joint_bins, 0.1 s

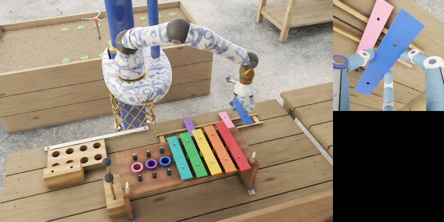R joints -29 59 44 81 -45 58 -6, 371 456 111, 1 0 -100, 0 100 0, 45, tips 0 -34 146, 24 15 146, -25 14 146. Torso joints 540. Base. Camera 1298 -126 1040, -72 17 -67, 26 97 -3

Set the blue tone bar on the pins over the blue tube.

136 118 132 132 133 134 121 53 128 128 128 128 128 128 127 128 128 128 128 128 128
